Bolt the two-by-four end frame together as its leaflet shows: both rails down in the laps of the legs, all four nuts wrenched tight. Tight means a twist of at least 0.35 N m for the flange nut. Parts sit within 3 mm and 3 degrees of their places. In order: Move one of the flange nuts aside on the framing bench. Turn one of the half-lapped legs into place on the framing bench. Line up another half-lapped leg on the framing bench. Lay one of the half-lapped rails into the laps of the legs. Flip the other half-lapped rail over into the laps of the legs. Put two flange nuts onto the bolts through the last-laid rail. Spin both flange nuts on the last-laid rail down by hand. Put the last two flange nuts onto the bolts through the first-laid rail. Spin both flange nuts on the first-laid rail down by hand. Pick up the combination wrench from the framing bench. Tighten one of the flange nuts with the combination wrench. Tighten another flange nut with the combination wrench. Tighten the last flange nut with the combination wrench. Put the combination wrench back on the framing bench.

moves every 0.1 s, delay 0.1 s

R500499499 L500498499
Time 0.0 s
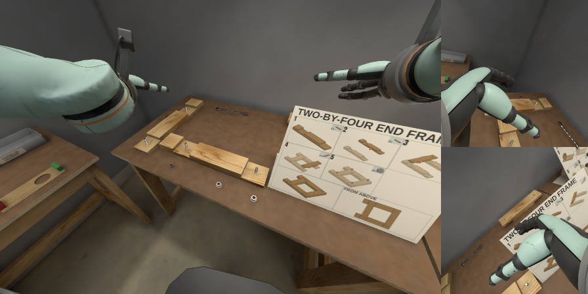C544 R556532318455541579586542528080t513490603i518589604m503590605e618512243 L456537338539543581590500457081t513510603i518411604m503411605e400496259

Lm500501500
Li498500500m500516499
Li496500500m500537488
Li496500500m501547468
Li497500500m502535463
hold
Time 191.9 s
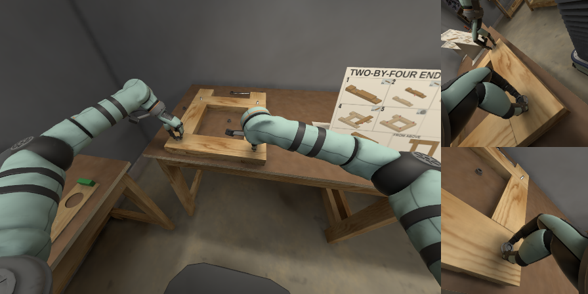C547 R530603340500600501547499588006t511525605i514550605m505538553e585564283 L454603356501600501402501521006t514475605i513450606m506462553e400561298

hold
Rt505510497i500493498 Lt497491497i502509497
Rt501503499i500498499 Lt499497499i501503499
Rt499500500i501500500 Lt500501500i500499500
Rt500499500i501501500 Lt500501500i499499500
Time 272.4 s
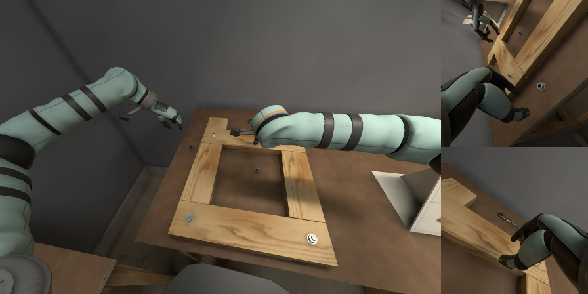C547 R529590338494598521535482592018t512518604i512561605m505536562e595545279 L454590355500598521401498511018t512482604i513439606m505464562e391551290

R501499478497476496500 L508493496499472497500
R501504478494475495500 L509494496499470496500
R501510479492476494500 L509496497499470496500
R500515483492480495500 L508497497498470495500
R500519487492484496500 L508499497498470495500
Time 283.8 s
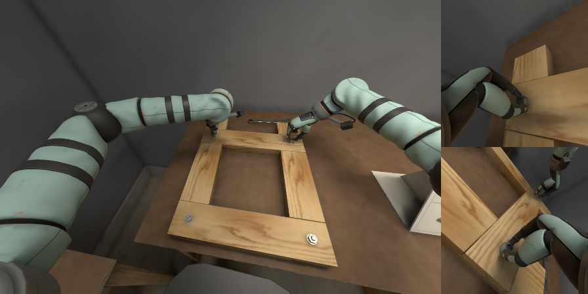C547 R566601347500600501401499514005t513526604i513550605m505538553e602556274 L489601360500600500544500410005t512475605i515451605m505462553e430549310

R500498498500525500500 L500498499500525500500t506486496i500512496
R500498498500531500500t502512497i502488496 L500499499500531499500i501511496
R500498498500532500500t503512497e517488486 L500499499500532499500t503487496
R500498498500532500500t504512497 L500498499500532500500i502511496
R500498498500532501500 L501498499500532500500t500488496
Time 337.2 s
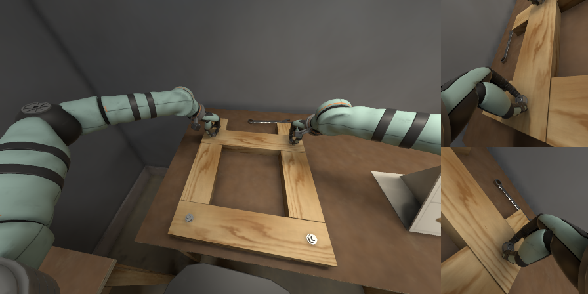C547 R567603347499600500498500600005t512526604i513551605m505537555e612540265 L490603360499600500419500442005t513473604i514449605m506462553e412546305

R500499498500532499500 L501499499500532499500
R500500498499532500500e479493517 L501499499500531499500
R500499498499531500500 L501498499500531500500
R500499498499529499500 L501498498500529500500
R500499498500519499500 L501499498500518500500
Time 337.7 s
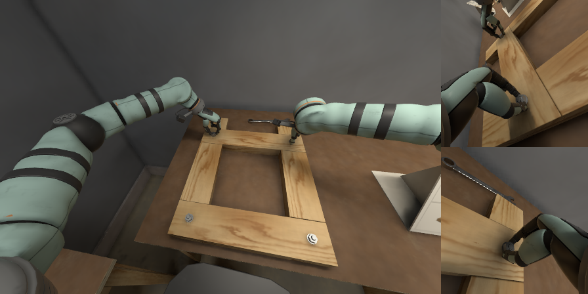C547 R567603346499600501559500581006t513526604i513551605m505538553e603536272 L490602360500600501400500504005t514473604i514448605m506462553e419554307

hold
L501498498499501500500
hold
hold
Rt502508498i501492498 Lt499491498i501508498
Rt500503499i500497499 Lt499497499i500503499
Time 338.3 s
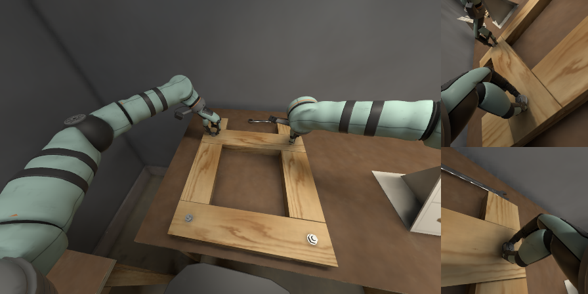C547 R567603346500600501568499573006t513526604i513551605m505538553e599535275 L490603360500600500401500514006t514474605i514448605m506462553e422556308

Rt500499500i500501500 Lt500501500i500499500
Rt500498500 Lt500501500
Rt500498500i500501500 Lt500501500i500498500
Rt500497500i500502500 Lt500502500i500497500
Rt500496500i500504500 Lt500504500i500495500m500500501
Rt500498500 Lt500505500m500501505
Ri500503500 Lt499503500m500500505
Rt500499500m500499504 Li499499500m500500505
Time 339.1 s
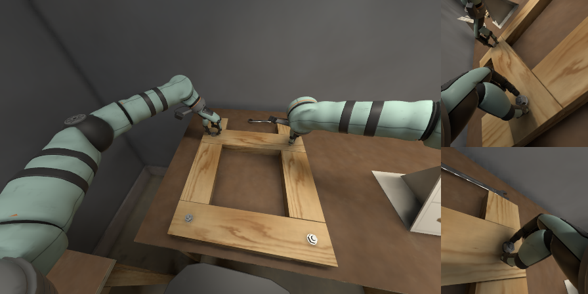C547 R567603346500600501568500574013t512521604i513556605m505538553e599536275 L490603360500600500401500514013t514479605i513443605m506463554e422556308

R500498499500497500500m500498506 L500498499500497500500m500500505
R500498499500480500500i500501500m500499506 L500497499500480501500
R500497499500462500500m500500503 L499496499500462501500e475484492
R500496498500454500500m500500502 L499496498501455500500e477476492
R500498498500452501500m500500502 L500497498501454500500m500500501
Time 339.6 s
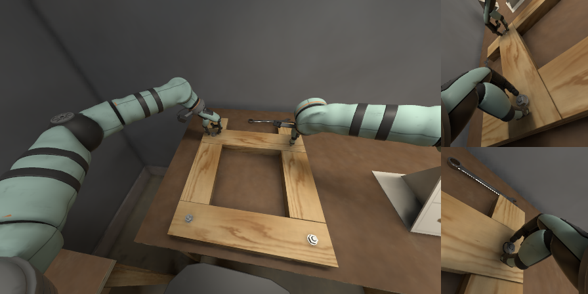C547 R567603346500600500543500590014t512521604i513558605m505536559e605537270 L490602360499600499401499484015t513480605i513442605m506463561e416552306

R501499499500452501500 L500498498500454499500
R501499500501453501500m500500502 L500499499500453499500
R501499500501453501500m500500502 L500499499500453500500
R501499500500453500500 L500499499500453500500
R500498500500452501500 L500498499500452500500
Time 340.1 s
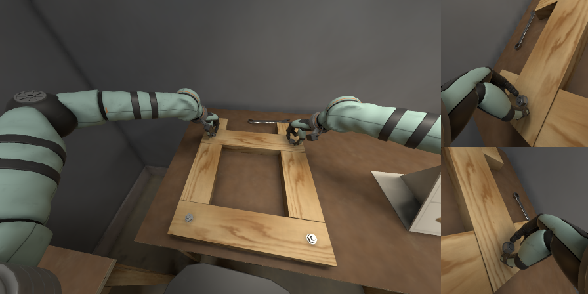C547 R567603346501600499464501593014t512520604i513559605m505536561e614544264 L489603360499600499443499418015t513480605i513442605m506463562e415539305

R499498499500452501500 L499498499500452501500
R499500499501453501500 L499500498500453501500
R498501499500456501500 L499501498500456501500e542491507
R498500498500472500500 L499499499500473502500
L500498498500491502500
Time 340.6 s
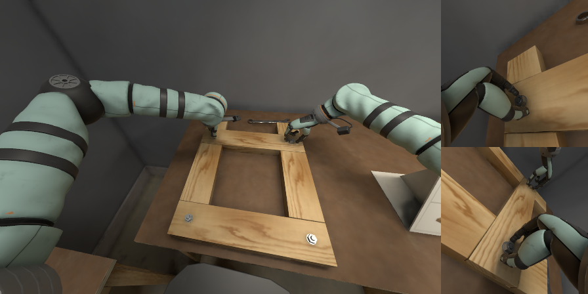C547 R567603346499600500402499521014t512520604i513559605m505536562e603556272 L489603360501600500537499407015t513480605i513442605m506463562e432534309

L500498497500498501500
hold
hold
hold
hold
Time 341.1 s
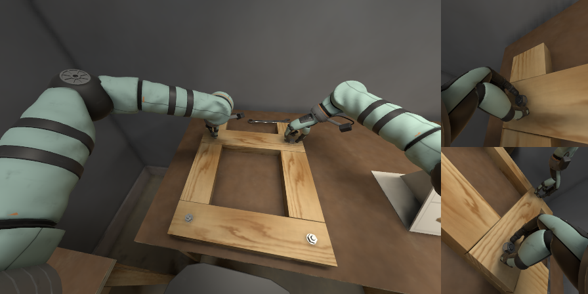C547 R567603346500600500401500513014t512520604i513559605m505536562e602556274 L489603360500600500544500410015t513480605i513442605m506463562e435533310

L499499499
L499499499
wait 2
Rt501504501i500495500 Lt500494500i500505500
hold
Rt501504500i500494500 Lt500494500i500505500
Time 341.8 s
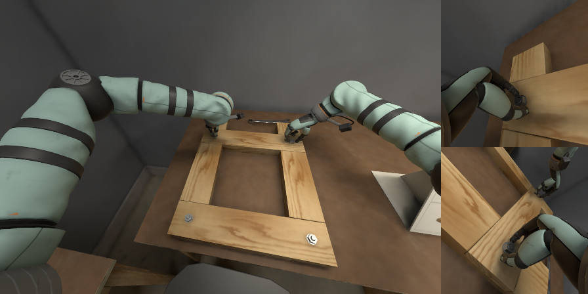C547 R567603346500600500401500513013t512521604i513558606m505536562e602556274 L489603360499600500544500410013t513479605i513443605m506463562e435533309

Rt500506500i500494500 Li501505500
Ri500499500 Lt500500499i501505500
Rt500503499i500496499 Lt500496499i500503499
Rt501507497i501492497m500500498 Lt501491498i501506498m500500498
Rm500500497 Lm500500497
R499499499500507500500t501508498i502491498 L500499499500507500500i501506498
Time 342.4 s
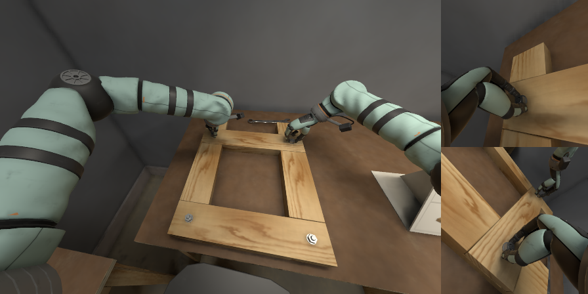C547 R567603346500600500401500513006t513526604i513552605m505536561e602556274 L489603360499600500544500410006t513474605i513448605m506463561e435533310

R500499499500520500500i501492498m500500497 L500499499500520500500m500500497
R500499499500529500500 L499499499500529499500i501507498
R500500499500532500500m500500498 L500499500500531499500t500492498m500500497
R501500499500532500500 L500499500501531500500t500491497i502509497
R501500499500532501500 L500499500501532500500t500489497i502510497m500500497
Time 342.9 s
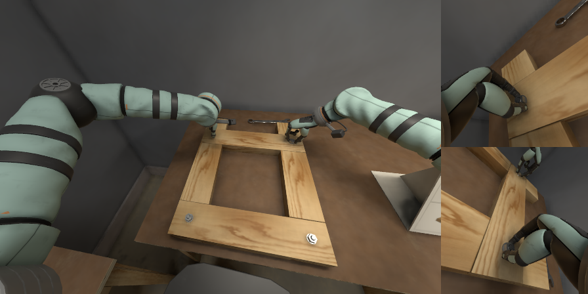C547 R567603347501600500417500555005t512526604i513551605m506536558e610554268 L490603360499600500502500400005t513474605i513448605m506463557e425536309

R501500499501532501500 L500499500500531499500t500488496i501511496
R501500499500532500500 L500499500500531499500
R500500499500532500500 L500499500500531499500m500499498
R501500499500532500500t502509498i501491498m500501498 L500499500500531499500
R501500498500532500500t502508498i501493498 L501499500500531500500
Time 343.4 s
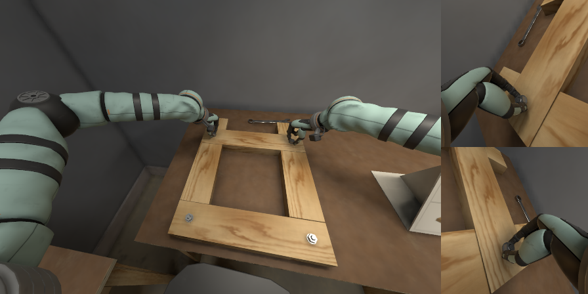C547 R567603347500600500464500593005t512526604i513551605m506536557e614545264 L490603360500600500445500417005t513474604i513449605m506463554e415540306

R501500498500532500500 L500499500500531500500
R501500499500532500500i501491497 L500499500500531499500
R500500499500532499500t501509498i501490497e485494514 L501499500500531499500
R500500498500532499500t501510497i502489496m500500499 L501499499500531500500
R500500498499532500500t501511497i502488496 L501499499500531500500
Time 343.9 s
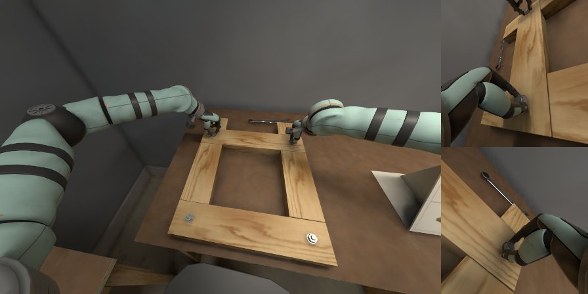C547 R567603347499600501518500598005t513527604i513552605m506537556e610540267 L490603360500600500410500457006t514474605i513449605m506462553e413547305

R500500499499532500500 L501499499500532500500
R500500498500533499500m500500498 L501499499500532500500
R500500498500525499500e478494514 L501499499499524500500
R500500498499511499500 L501499499499511500500
R501500498499503499500 L501499498500503500500
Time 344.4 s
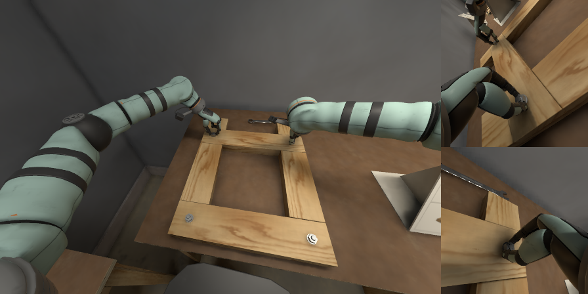C547 R567603346500600501569500572005t513527604i513552605m506538553e600536275 L490603360500600500401500513005t514473604i513449605m506462553e422555308

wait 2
Lt499494499i501506499
Lt501500500i500501500
Lt500501500i500499500
Lt500501500i500498500
Lt500502500i500498500
Lt500503500i500497500
Lt499508500i500492500m500501503
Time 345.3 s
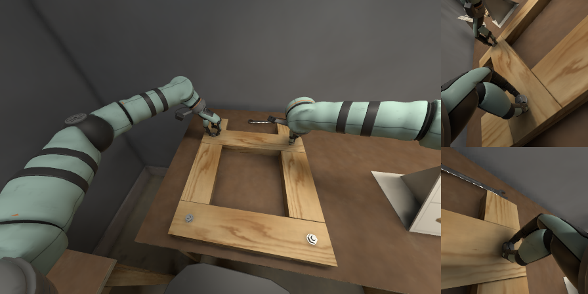C547 R567603346500600501570499571005t513527604i513551605m506537553e599536275 L490603360500600500401500514009t514476605i513446605m506462553e423555308

Lt499508499m500500505
Lt499505500i500495500
Lm499500505
Lm499501504
Lm500501504
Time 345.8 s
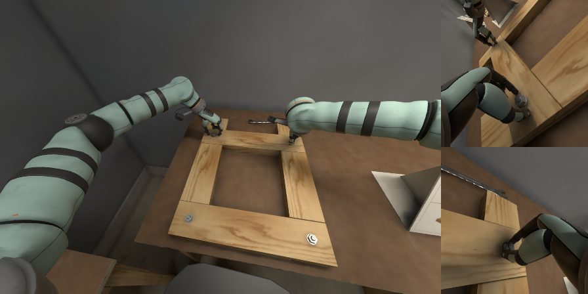C547 R567603346500600501570499571005t513527604i513551605m506537553e599536275 L490604360500600500401500514020t513484605i513439605m506463559e423555308

Lm500500502
Lm500500501
hold
hold
hold
L501498499
hold
L501498498
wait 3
Le503509500
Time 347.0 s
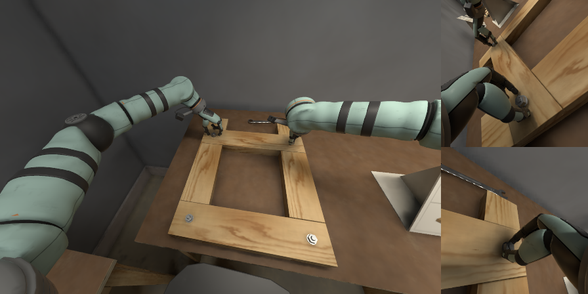C547 R567603346500600501570499571005t513527604i513551605m506537553e599536275 L490603360500600500401500514020t513484605i513438605m505463562e423555308

Le505519500
Le507525499
Le509526498
Le511525498
Le514524497
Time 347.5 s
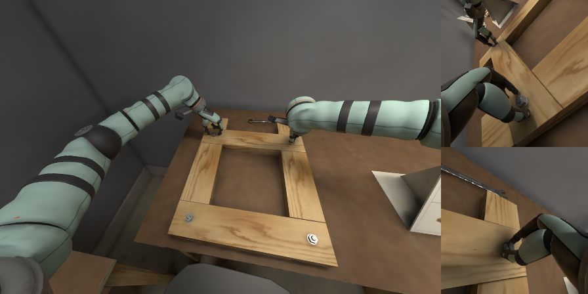C547 R567603346500600501570499571005t513527604i513551605m506537553e599536275 L490603360500600500401500514020t513484605i513438605m505463562e424564307

Le516523497
Le514516498
hold
hold
L500498499
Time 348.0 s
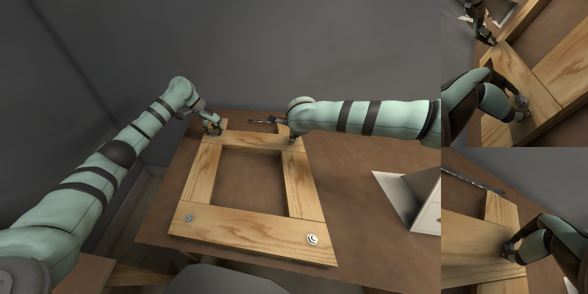C547 R567603346500600501570499571005t513527604i513551605m506537553e599536275 L490603360500600500401500514020t513484605i513438605m505463562e429574306

hold
R500499499500500500500
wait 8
Rt501506498i501494498 Lt500498500
Rt501500500i500499500 Lt500494499i500505499m500500499
Rt500499500i500501500 Lt500497500i500502500m500500501
Rt500499500i500502500 Lt500497500m500500501
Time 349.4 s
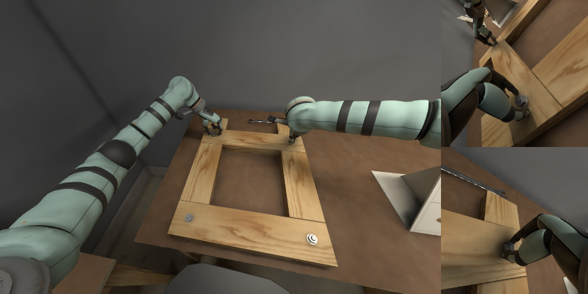C547 R567603346500600501570499571006t513526605i513552605m506537553e598536275 L490603360500600500401500514018t513482605i513439605m505463562e429574306

Rt500498500i500502500 Lt500494499i501505499m500500499
Rt500497500i500503500 Lt500499500i500501500m500499500
R500498499t500495500i500505500m500500502 Lt500496499i500504499m500500499
Ri500505500m500500505 Lt499503501i499498501m500500501
Rt500498500i500503500
Rm500500505
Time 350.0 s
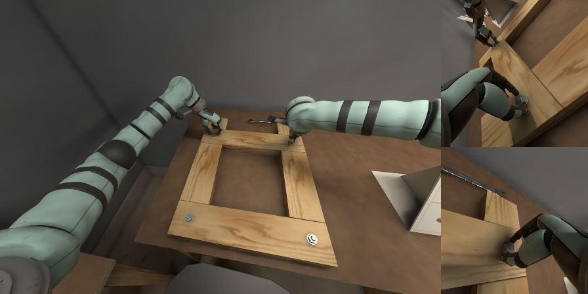C547 R567603346500600501570500571013t513521605i513557605m506537554e598536275 L490603360500600500401500514011t513477604i513443605m505463562e429574306

R500498499500489500500m500500504 L500497499500489500500t500501500
R500498499500469500500m500499504 L499496499500470500500
R500498498500456501500 L499497499500457500500
R500498498500452501500i500499500 L500497498500454500500
R500499498500452500500 L500498498500454499500e485504493
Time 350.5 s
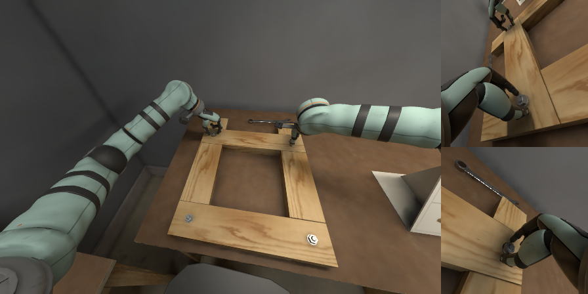C547 R567603346500600500545500589015t513520605i513559605m506537561e607538269 L490603360499600500401499483015t513480605i513441606m505464562e421576303

R500499499500452500500 L500499499500453499500
R500499500500452501500 L499499499500454500500
R501499500501452501500 L499498499500454500500
R500499500501452501500 L500499499500453500500
R499499499500452501500 L500499499500453500500
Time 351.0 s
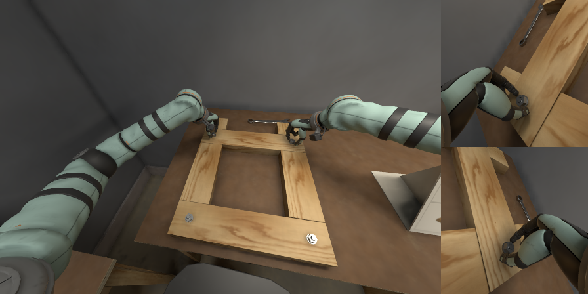C547 R567603346501600500448501586014t513520605i513558605m506536562e614545264 L489603360500600500459499409015t513480605i513441606m505464562e417576302

R499499499500452501500 L499499499500453500500
R499500499500452501500 L499501498499453500500
R498500498500463501500 L500500498500464501500
R498500498500482500500 L500499499500483502500
hold
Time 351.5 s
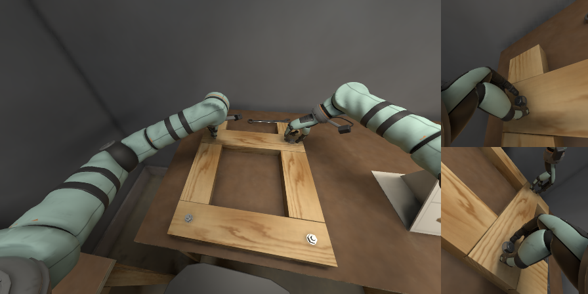C547 R566603346499600501402499517014t513520605i513558605m506536562e603556273 L489603360501600500541500409015t513480605i513441606m505464562e432575306

hold
L499498498500500500500
hold
hold
Ri499500500
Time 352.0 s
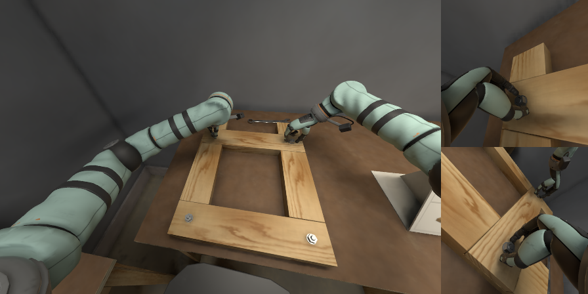C547 R566603346500600501401500513014t513520605i513558605m506536562e601557274 L489603360500600500544500410015t513480605i513441606m505464562e433574307

hold
L499499499
Ri500501500
Rt499501500
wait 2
Rt499506500i500495500 Lt500494500i500506500
Rt500506500
Rt500506500i500494500 Lt500494500i500506500
Rt500506500i500494500 Lt500500499i501507500
Rt500502499i500498499 Lt500497499i500503499
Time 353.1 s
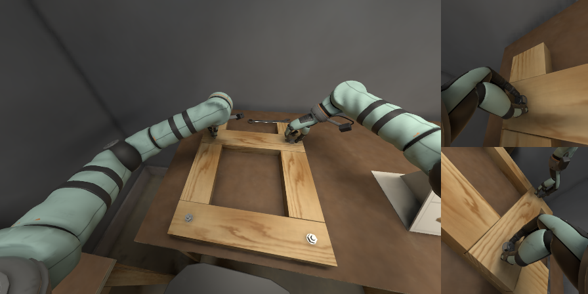C547 R567603347500600501401500513009t513523605i513555606m506536562e601557274 L489603360500600500544500410009t513476605i513446606m505463562e433574307

Rt501507498i501494498 Lt501492498i501507498m500500499
Rt501509497i501493497m500500498 Lt501491498i501507497m500500497
Rm500500497 Lt501491498i501506498
R499500499500507500500i501495499 L500499499500507500500t501491498m500500497
R499500499500520500500i501495499m500500497e515496490 L500499499500520500500t501493498i501504499m500500497
R500500498500528500500t501508498i501494499 L500499499500529500500t501492498i501505499
